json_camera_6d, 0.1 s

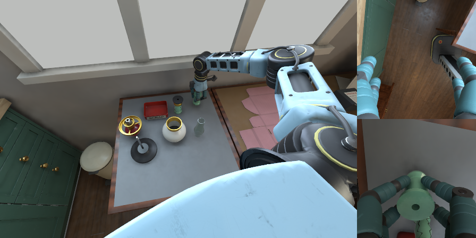R 106 -122 763, 0 56 83, 33 78 -53, 14, tips 19 -16 130, 19 14 130, -19 15 130, -19 -15 130. L -519 150 95, 0 56 83, 88 -39 26, 112, tips 19 66 131, 19 -66 131, -19 -66 131, -19 66 131. Base. Head -28 56. Camera 625, 0 -56 -83
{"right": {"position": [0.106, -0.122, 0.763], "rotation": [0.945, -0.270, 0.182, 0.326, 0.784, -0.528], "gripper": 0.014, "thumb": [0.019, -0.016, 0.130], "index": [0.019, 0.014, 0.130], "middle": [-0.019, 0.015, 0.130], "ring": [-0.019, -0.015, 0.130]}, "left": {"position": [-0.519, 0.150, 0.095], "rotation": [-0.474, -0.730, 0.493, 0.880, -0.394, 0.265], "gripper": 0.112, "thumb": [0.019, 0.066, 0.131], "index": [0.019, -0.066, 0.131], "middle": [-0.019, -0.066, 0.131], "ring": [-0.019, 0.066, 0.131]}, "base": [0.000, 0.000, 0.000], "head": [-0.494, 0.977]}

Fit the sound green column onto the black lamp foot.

{"right": {"position": [0.093, -0.138, 0.712], "rotation": [0.896, -0.368, 0.248, 0.444, 0.742, -0.502], "gripper": 0.000, "thumb": [0.019, -0.009, 0.128], "index": [0.019, 0.002, 0.125], "middle": [-0.019, 0.004, 0.125], "ring": [-0.019, -0.003, 0.125]}, "left": {"position": [-0.518, 0.150, 0.095], "rotation": [-0.474, -0.730, 0.491, 0.880, -0.394, 0.264], "gripper": 0.112, "thumb": [0.019, 0.066, 0.131], "index": [0.019, -0.066, 0.131], "middle": [-0.019, -0.066, 0.131], "ring": [-0.019, 0.066, 0.131]}, "base": [0.000, 0.000, 0.000], "head": [-0.491, 0.977]}
